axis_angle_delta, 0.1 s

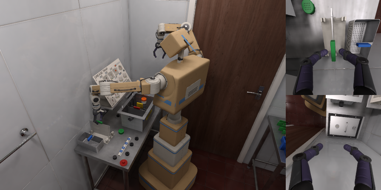R 427 -279 507, 0 0 -100, 91 42 0, 55, tips 0 -36 146, 0 35 146. L 409 491 168, 0 0 -100, -37 93 0, 28, tips 0 22 146, 0 -22 146. Base. Camera -631 1056 1173, 58 -60 -55, -72 -69 0

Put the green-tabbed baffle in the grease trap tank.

right gripper: 5.5; thumb: 0.0 0.0 0.0
left position: 0.1 0.0 0.1; rotation: -0.22 -0.87 0.45 0.1; gripper: 2.8; thumb: 0.0 0.0 0.0; index: 0.0 0.0 0.0
base: 0.0 0.0 0.0
